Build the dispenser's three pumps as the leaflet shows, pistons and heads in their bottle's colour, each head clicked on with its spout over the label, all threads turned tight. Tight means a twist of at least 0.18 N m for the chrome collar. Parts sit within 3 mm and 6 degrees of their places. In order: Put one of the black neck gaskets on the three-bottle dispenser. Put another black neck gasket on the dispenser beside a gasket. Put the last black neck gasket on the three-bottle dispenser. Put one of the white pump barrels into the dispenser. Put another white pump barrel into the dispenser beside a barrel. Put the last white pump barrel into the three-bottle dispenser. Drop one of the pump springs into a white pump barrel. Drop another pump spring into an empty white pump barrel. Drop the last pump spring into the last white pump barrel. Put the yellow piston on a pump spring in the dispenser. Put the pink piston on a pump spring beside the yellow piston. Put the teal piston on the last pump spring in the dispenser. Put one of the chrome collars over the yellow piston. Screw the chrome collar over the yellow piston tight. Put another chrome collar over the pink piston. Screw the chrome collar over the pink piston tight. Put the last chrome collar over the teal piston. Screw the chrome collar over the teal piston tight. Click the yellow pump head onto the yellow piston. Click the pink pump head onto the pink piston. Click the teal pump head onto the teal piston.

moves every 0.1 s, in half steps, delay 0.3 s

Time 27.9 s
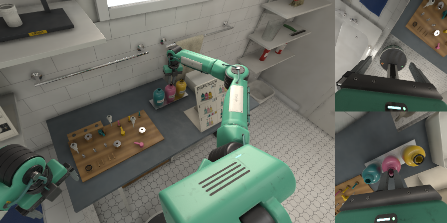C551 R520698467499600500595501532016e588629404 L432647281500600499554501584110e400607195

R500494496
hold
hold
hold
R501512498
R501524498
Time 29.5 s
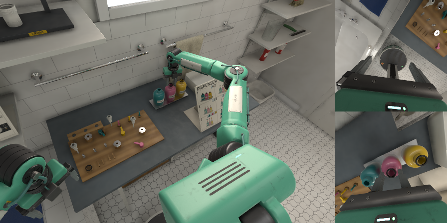C551 R520702467499600500595501532040e588629404 L432647281500600499554501584110e400607195

R465458451500514500500
R444486423500522500500
R432502412500524500500
R432508412500524500500e474488506
R433510410500524500500
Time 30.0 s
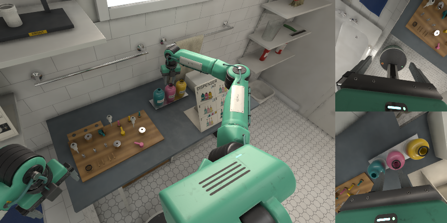C551 R515695460499600500597501525040e589628404 L432647281500600499554501584110e400607195

R431508409500524500500
R433508410499524502500
R433508410499526502500
R433510410500526500500e446484507
R433510410500524500500e437482506
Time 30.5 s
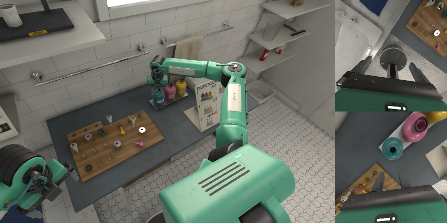C551 R496697437500600500600500503040e584626405 L432647281500600499554501584110e400607195

R432508412499524502500e434484504
R433508410499526502500e430486502
R433508410500526500500
R433510410500524500500
R433510410499524502500
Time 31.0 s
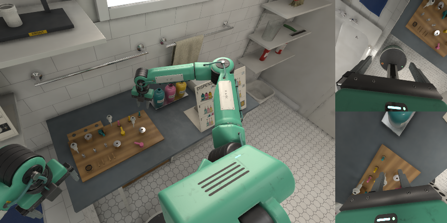C551 R478701413500600500598500479040e571623406 L432647281500600499554501584110e400607195

R433508410499524502500e412490490
R432508412500524500500e406488484
R432508412500526500500e408492481
R433510410499526502500e408498476
R434510413499524502500
